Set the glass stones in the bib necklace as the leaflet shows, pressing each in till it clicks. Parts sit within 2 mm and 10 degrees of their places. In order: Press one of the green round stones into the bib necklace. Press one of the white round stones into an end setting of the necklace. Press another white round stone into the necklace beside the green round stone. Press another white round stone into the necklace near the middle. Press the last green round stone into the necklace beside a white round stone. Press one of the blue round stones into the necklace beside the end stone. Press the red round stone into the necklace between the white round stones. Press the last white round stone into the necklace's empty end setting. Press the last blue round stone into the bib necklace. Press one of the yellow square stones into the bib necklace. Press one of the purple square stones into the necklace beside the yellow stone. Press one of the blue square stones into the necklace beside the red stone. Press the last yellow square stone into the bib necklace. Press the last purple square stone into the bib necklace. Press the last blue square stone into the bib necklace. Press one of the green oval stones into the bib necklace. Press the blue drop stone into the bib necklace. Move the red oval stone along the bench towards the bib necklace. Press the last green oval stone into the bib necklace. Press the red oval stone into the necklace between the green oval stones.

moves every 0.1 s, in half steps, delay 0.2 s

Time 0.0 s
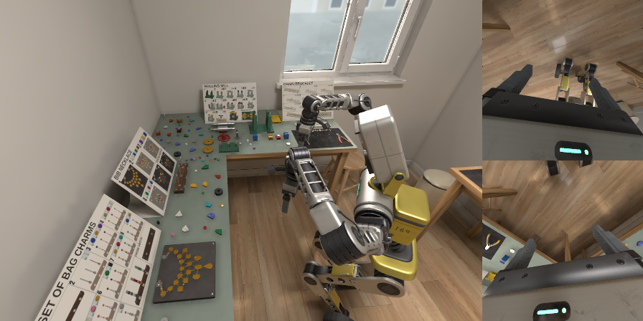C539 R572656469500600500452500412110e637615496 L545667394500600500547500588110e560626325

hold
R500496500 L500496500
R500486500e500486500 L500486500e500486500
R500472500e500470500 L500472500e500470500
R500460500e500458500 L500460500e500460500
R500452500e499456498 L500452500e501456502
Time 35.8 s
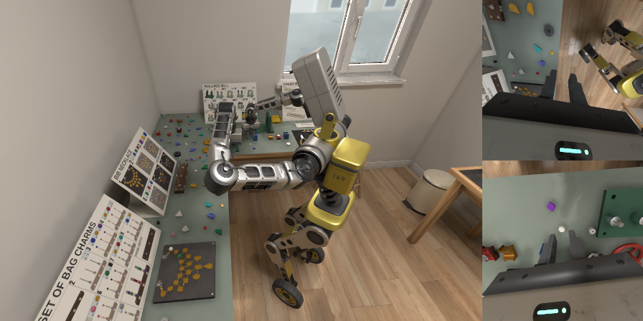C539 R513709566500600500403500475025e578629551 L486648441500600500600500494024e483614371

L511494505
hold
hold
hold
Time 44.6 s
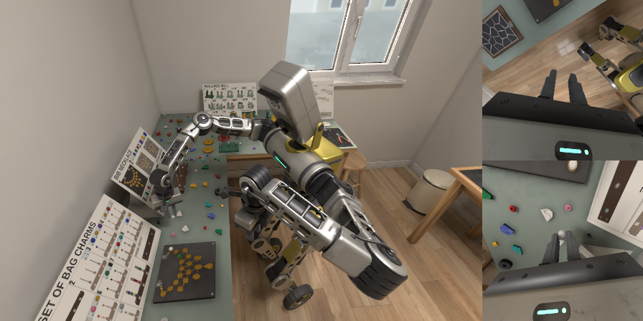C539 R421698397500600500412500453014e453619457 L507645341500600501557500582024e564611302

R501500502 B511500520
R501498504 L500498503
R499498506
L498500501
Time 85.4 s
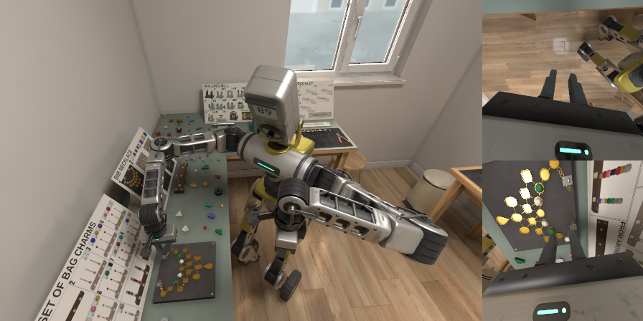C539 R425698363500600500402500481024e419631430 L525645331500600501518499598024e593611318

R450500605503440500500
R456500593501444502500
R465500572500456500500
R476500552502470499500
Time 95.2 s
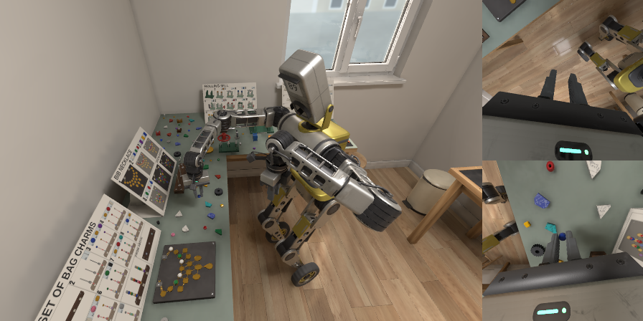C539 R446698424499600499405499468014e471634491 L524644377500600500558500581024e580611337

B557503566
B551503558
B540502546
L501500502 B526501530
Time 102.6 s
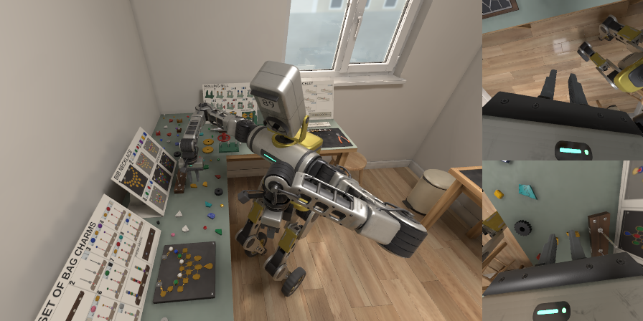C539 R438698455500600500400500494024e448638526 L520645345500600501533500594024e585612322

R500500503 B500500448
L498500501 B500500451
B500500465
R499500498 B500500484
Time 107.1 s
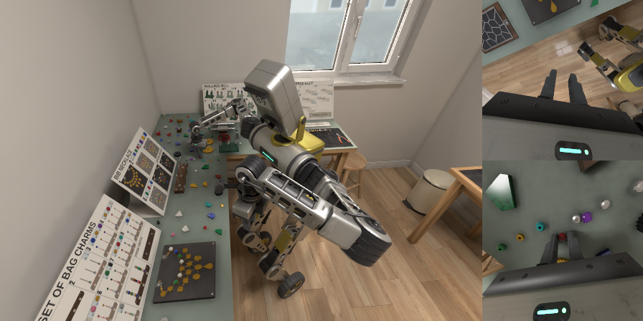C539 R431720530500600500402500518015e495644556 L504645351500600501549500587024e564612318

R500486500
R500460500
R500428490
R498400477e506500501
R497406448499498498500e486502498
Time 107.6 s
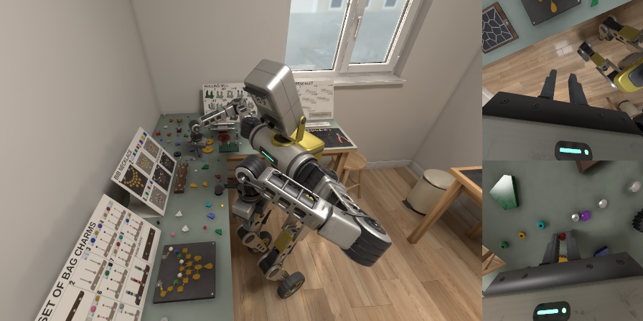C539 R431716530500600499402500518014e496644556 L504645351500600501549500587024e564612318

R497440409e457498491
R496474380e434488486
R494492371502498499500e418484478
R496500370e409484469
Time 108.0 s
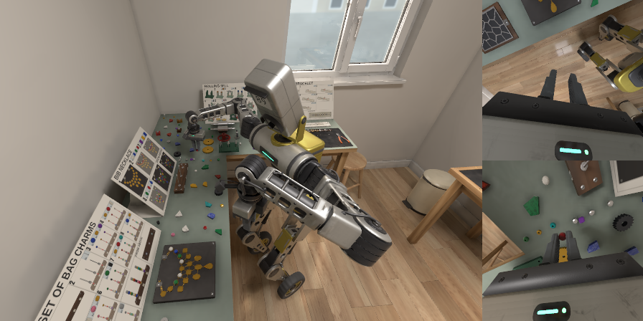C539 R430699520500600499401500517014e493644555 L504645351500600501549500587024e564612318

R496500370498498501500
R496500370498498501500
R495500369
R495500369499498498500
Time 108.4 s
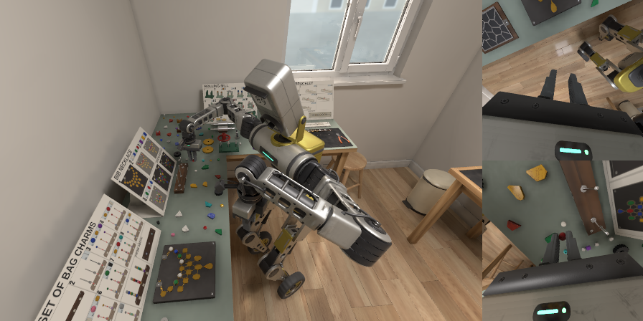C539 R429698492500600500401500516014e474640548 L504645351500600501549500587024e564612318

R496500370e407478411
R496498370498498501500e415476398
R495498369e424480390
R496498370498498501500e436486386
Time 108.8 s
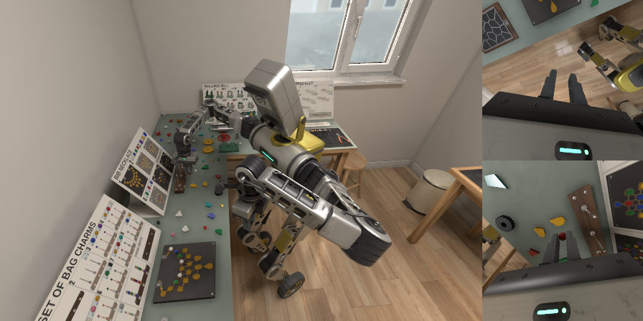C539 R428698465501600500401501514014e453635532 L504644351500600501549500587024e564612318

R496500370500496500500e447488381
R496500370
R496500367
R496498370497498500500
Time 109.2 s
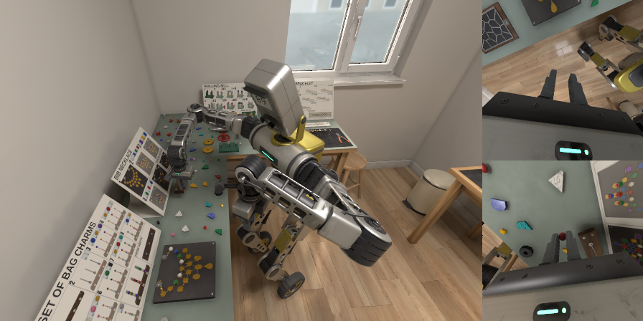C539 R428698437500600500401500513014e439632507 L504645351500600501549500587024e564612318

R496500370
R496500370498498501500
R496500370
R494498374498496501500
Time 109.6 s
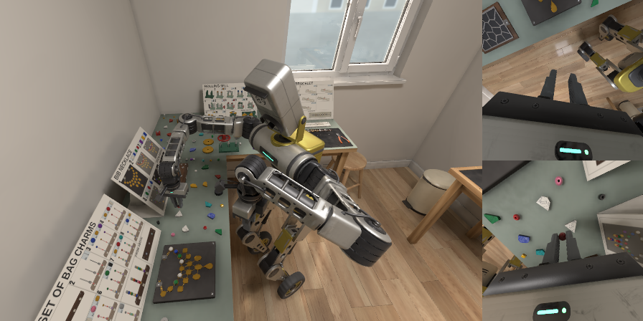C539 R427698409501600500401501512014e435632480 L504645351500600501549500587024e564612318

R494498381
R495500400
R497500426
R496500456
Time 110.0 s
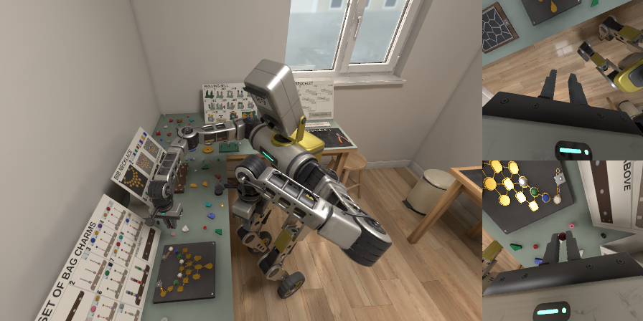C539 R426698383501600500401501510014e441635453 L504645351500600500549500587024e564612318

R496500483
hold
hold
hold
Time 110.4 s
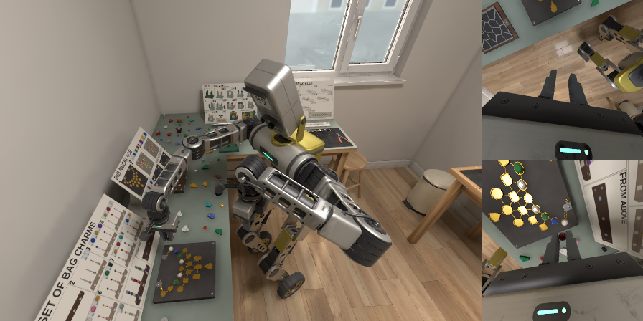C539 R426698372500600500400500510014e447637441 L504645351500600501549500587024e564612318

hold
B500500501
B500500511
B500500528
R503500498 L502500499 B500500545
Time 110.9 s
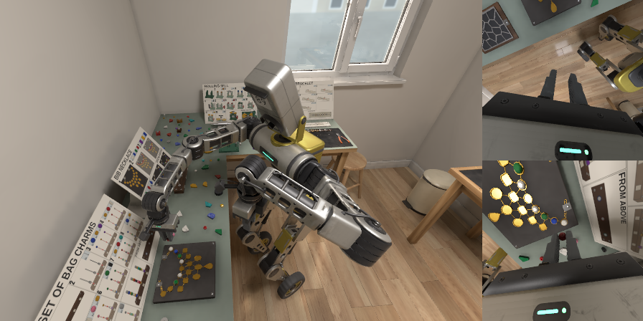C539 R426698372500600499400500510014e447637441 L504645351500600501549500587024e564612318

R504500495 L503500498 B500500552
R503500498500498500500 B500500548
B500500533
R497500502500500500500 B500500514
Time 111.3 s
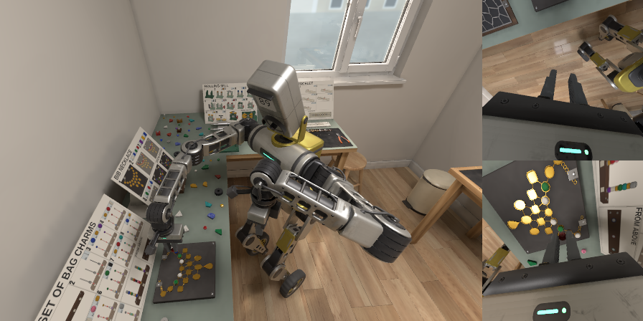C539 R435698358500600500400500498014e448637429 L515645347500600501538500592024e578612320

R495500503 L497500502
R497500502
hold
hold
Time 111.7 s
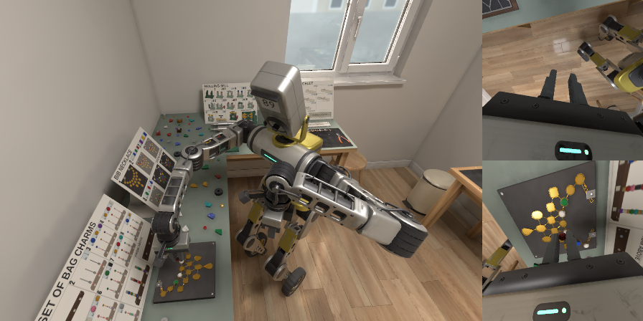C539 R440698352500600500400500492014e449637423 L520645345499600501533500594024e586612322

R500502500
R500514500
R502532499
R502550496500498500500
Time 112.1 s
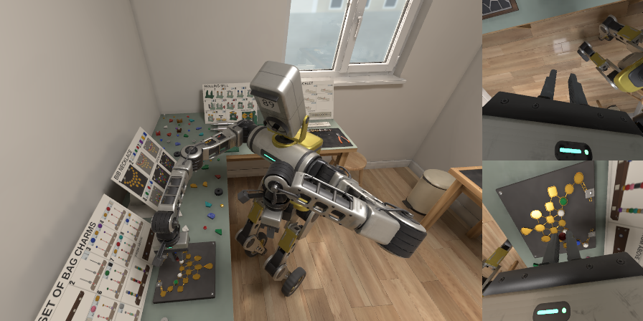C539 R439698352500600500400500492014e449637423 L520645345500600501533500594024e585612322

R500560497
R500552500
R500536500
R502518499
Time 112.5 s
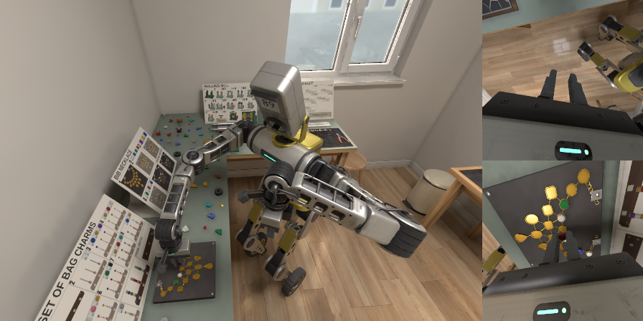C539 R440709352500600500400500491014e450642422 L520645345500600501533500594024e585612322

hold
hold
hold
R498504501
R498510501501500502500
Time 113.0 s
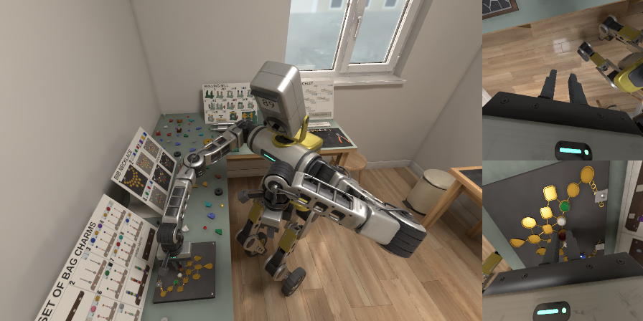C539 R440712351500600500400500491014e451644422 L520645345500600501533500594024e585612322

R498512501
R500512500
R501514502
R501520502
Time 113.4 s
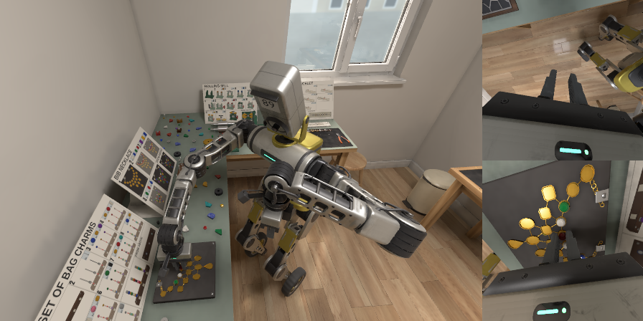C539 R439714352500600500400500491014e451645421 L520645345500600501533500594024e585612322

R498526501
R498538501
R498540501
R498534501
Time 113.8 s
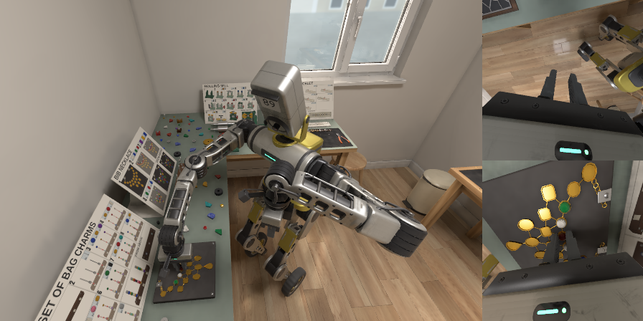C539 R440715352499600500400499491015e452646421 L520644345499600500533500594024e585612322

R498520501
R498504501
R498502501
hold
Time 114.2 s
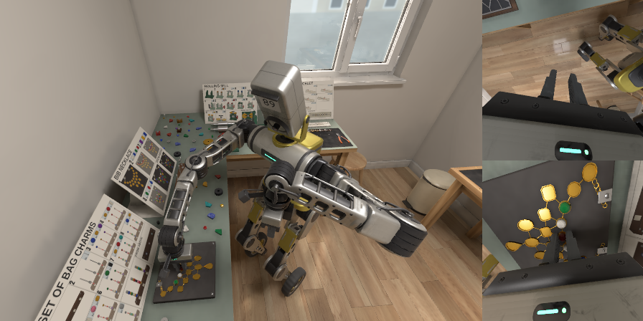C539 R440716352500600500400500491014e452647421 L520645345500600501533500594024e585612322

hold
hold
R498500501500500500510
hold
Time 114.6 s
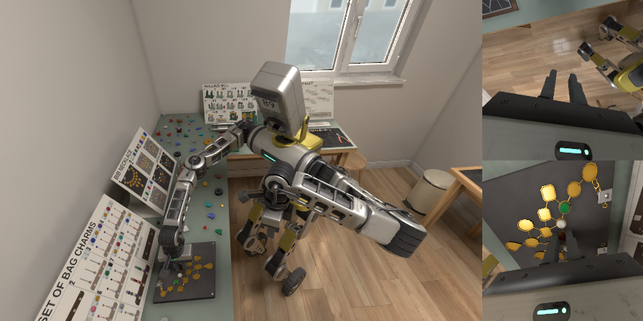C539 R440716352500600500400500491014e452646421 L520644345500600501533500594024e585612322

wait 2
R500498500
R500476500500498500500
R500450503500492500500
R498426521500480500500
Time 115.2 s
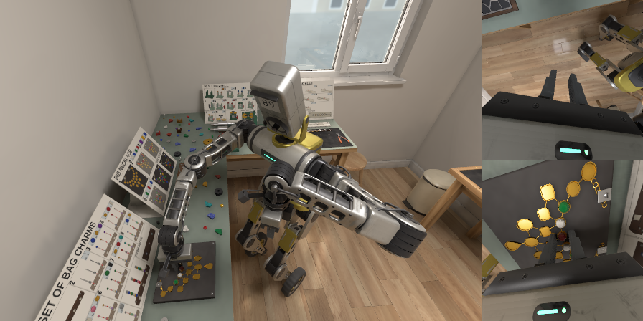C539 R439716352500600500400500491024e451646421 L520645345500600501533500594024e585612322

R498418546500468500500
R493440579500464500500
R491472605502462499500
R490494617502460499500
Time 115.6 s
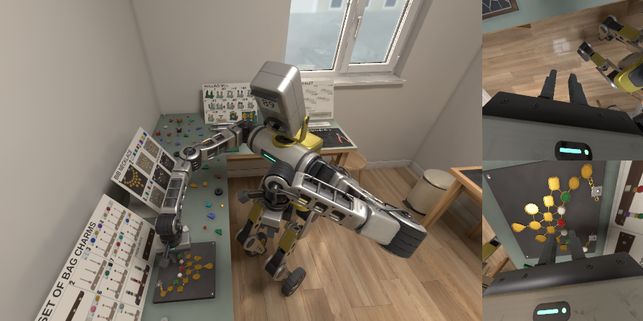C539 R439702356499600500403499478024e445638428 L520645345500600501533500594024e585612322

R492500619502460499500
R492500619502462499500
R492502619502462499500
R490502620502460499500
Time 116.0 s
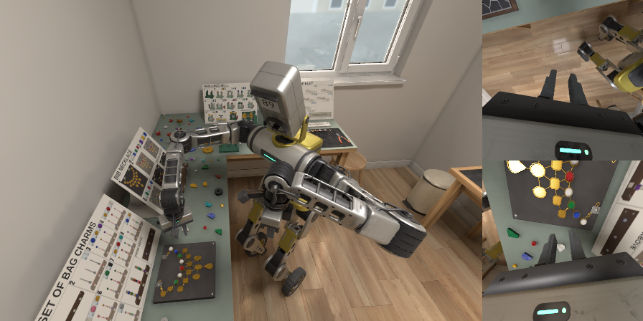C539 R437698379499600500413499451024e432634451 L520645345500600501533499594024e585612322

R490502620502460499500
R492502619502462499500e503496621
R492502619502462499500e513496618
R491502612502464499500
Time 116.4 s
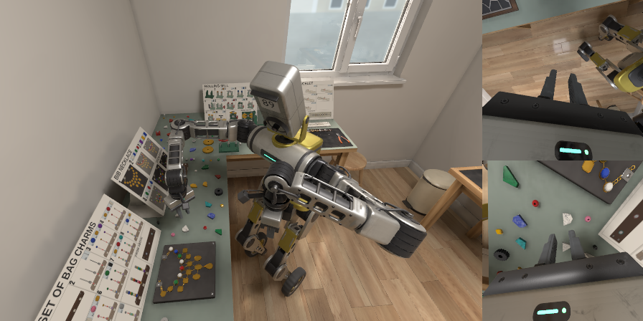C539 R435698404499600500430499429024e428634476 L520645345500600501533499594024e585612322

R492502602502466499500
R494502581502474499500
R495500555502482499500
R498500528
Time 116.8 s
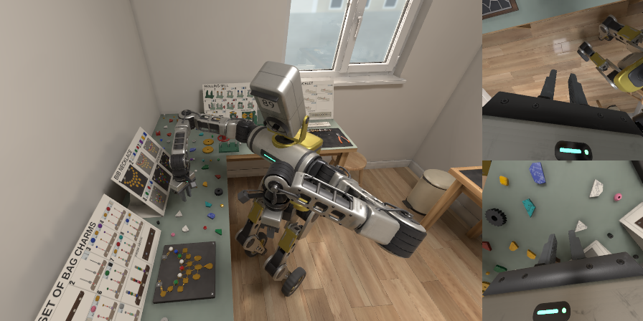C539 R433698428500600499451499413024e432634499 L520645345500600501533500594024e585612322

hold
hold
R499500498500500500500
hold
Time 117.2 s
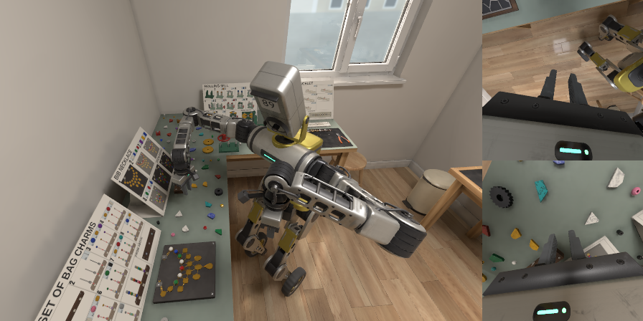C539 R433698435500600500458500409024e435635507 L520645345500600501533500594024e585612322

B500500499
B500500489
B500500472
R500502503 L498500501 B500500455
B500500448
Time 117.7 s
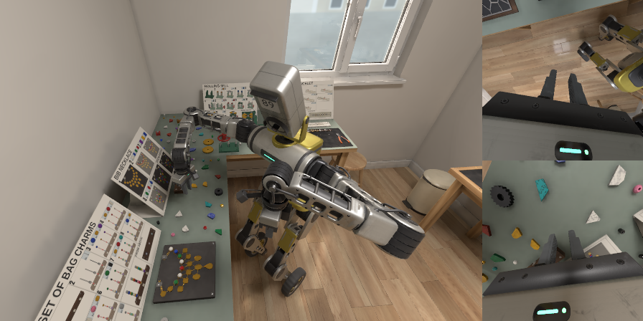C539 R433698437500600500456500410024e436635508 L518645346500600501535500594024e584612322

L498500501 B500500451
B500500465
B500500484
R500500497 L502500499
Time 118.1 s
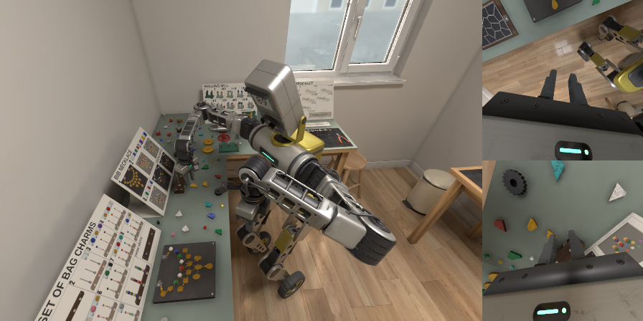C539 R433698454500600500444500417024e446635523 L505645351500600501548500588024e567612318

hold
L502500499
hold
hold
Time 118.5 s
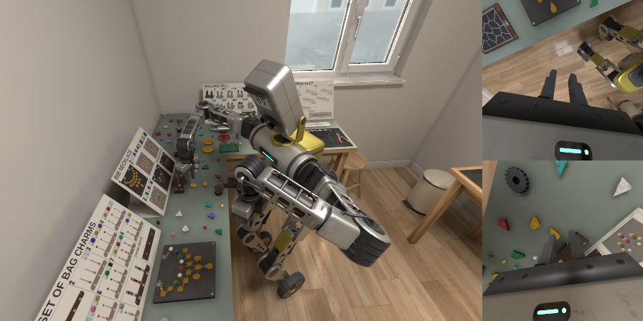C539 R434698455500600500443500418024e448635526 L504645352500600501549500587024e563612318

R500500520
R497500544
R494500571
R491500587
R491500597500498500500
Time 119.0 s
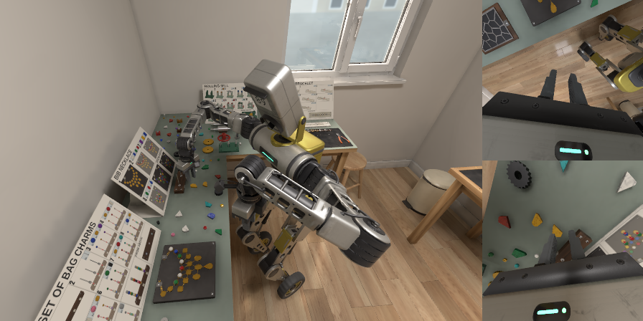C539 R433698460500600500443500418024e451636529 L504645352500600501549500587024e564612318

R491500597
R493504596
R493510593
R494528578
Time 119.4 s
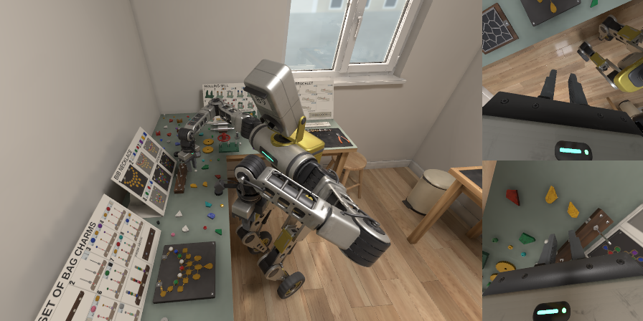C539 R431698479500600499444499417024e465638543 L504645352500600501549500587024e564612318

R493546556
R497550530
R499540508
R500524500
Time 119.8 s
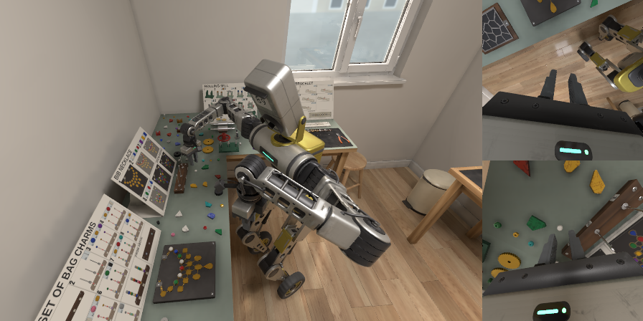C539 R430704496500600499444500417024e477640550 L504645352500600501549500587024e564612318

hold
hold
hold
R500510500502504503500
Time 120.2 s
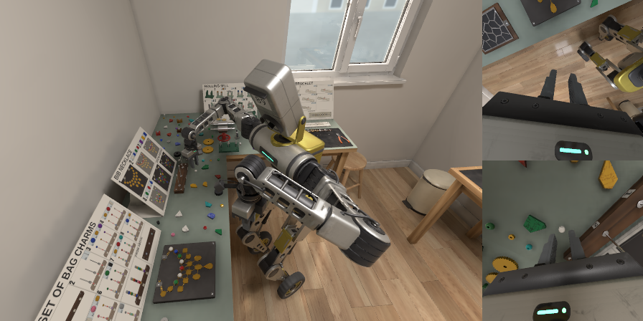C539 R430710497500600500444500417024e477639550 L504645352500600501549500587024e564612318

R498522501503510505500
R498536504505514507500
R498544504506514508500
R500540503503510505500
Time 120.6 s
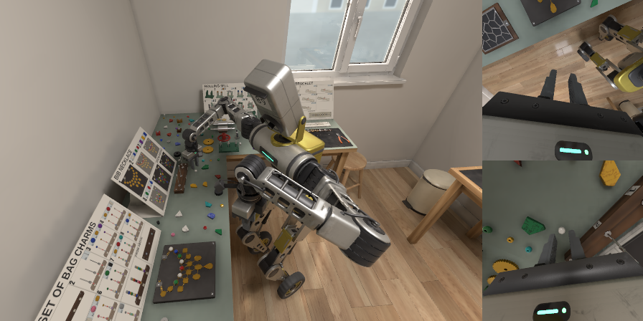C539 R430713497498600501440500420024e476639549 L504645352500600501549500587024e564612318

R501526502
R500512500
R500504500
hold
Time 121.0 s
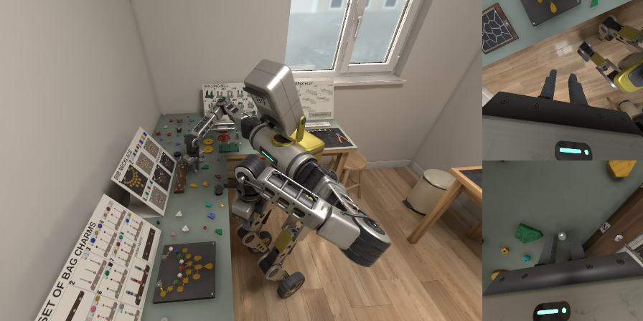C539 R430720498495600504435500424024e474639548 L504645352500600501549500587024e564612318

hold
R500500500500500500476
hold
hold
hold
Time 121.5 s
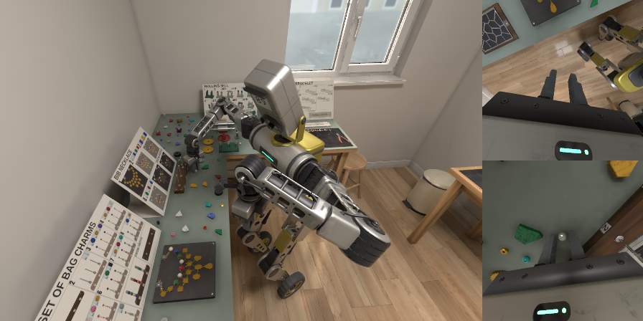C539 R429720498495600504435500424020e474639548 L504645352500600501549500587024e564612318

R500494500
R500486500
R502474496
R506466491e510504503
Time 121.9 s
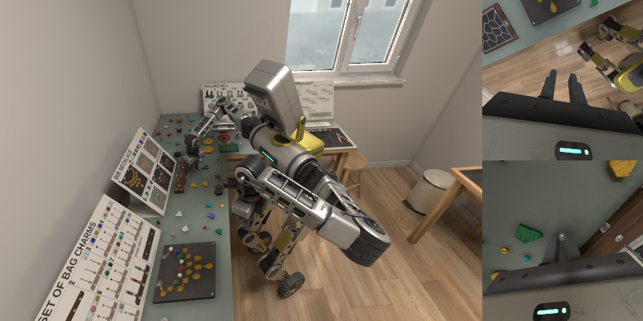C539 R429719498495600504435500424014e474639548 L504645352500600501549500587024e564612318

R508462484e506506501
R514462478e502504499
R514448475e496500498
R509422474e495500496
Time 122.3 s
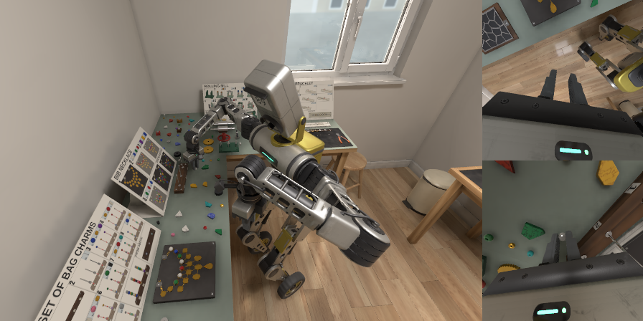C539 R431712495495600504435499424014e476640549 L504645352500600501549500587024e564612318

R500414458500502500500
R493428431500506500500
R473450414502506499500
R444466417502506499500
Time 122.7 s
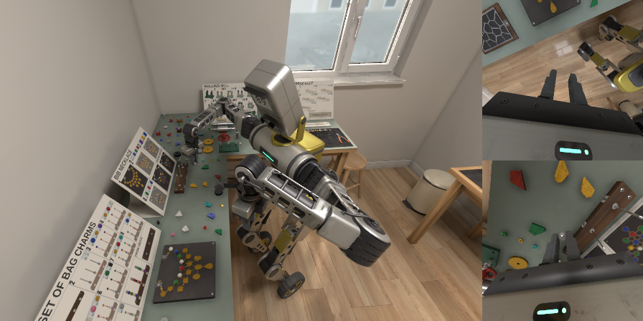C539 R432697487495600504434499425014e474640548 L504645352500600501549500587024e564612318

R426476427500506500500
R423482440498506501500
R432484450498506501500e452482443
R449488463
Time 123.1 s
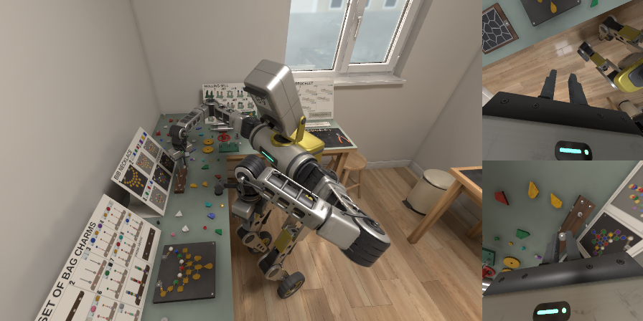C539 R420690471496600505431501428014e456636535 L504645352500600501549500587024e564612318

R468492479
R487498492
hold
R500500500500502500500
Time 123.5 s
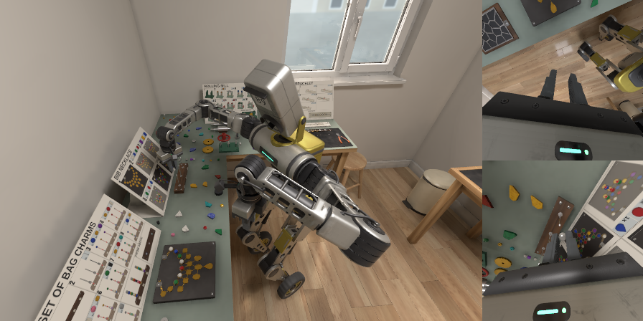C539 R411687464496600505429500429014e448633525 L504645352500600501549500587024e564612318

hold
R500502500500500500500
B500500503
B502500512
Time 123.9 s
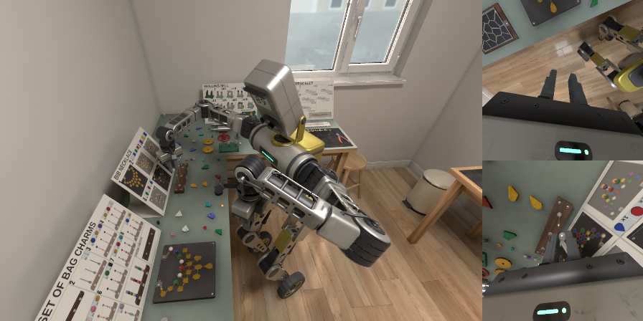C539 R411687464496600504429500430014e448633525 L504645352500600501549500587024e564612318

B504500525
R499500498 B506500538
L502500499 B508500550
R500498497 B510501560
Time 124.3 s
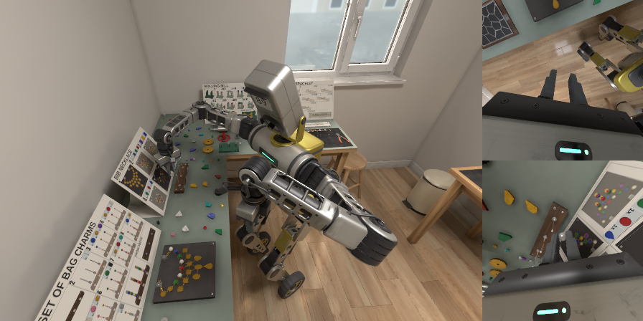C539 R409688457495600504433500426014e444633521 L507645349500600501545500589024e567612318

L502500499 B511501568
B511501573
R500500500 B512501577
R500500500 B512501578
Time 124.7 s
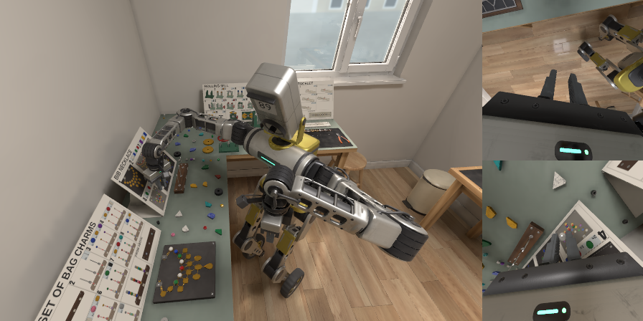C539 R405687428495600503447500415014e429633499 L522645340500600501528500596024e585612321

B512501576
B511500571
B510500565
B509500556
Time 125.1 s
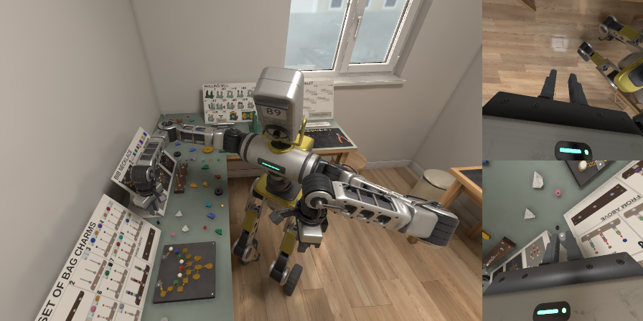C539 R408687393494600502468500405014e415633467 L541645334499600500505500600024e608612329

B507501546
R500500503 B505501534
B503500521
L498500501 B502500510
